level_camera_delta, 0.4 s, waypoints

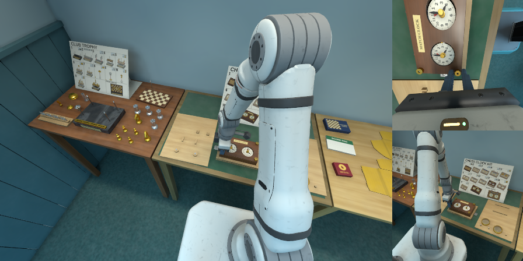R 125 698 423, 1 100 -1, -15 -1 -99, 19. Base. Camera 764, 0 79 61, 100 0 0

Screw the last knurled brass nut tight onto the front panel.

R501499499500395501500
